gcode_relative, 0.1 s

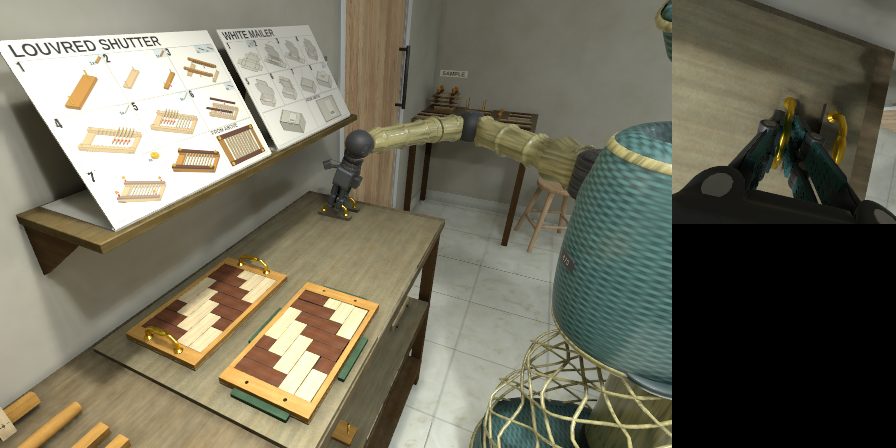R 771 -410 61, 32 -11 -94, -33 -95 0, 12. Camera 617 797 634, 11 -87 -47, -99 -13 0

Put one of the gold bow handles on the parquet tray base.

G91 G1 X-0.2 Y0.6 Z5.3 A0.0 B0.0 C0.0 S0.4
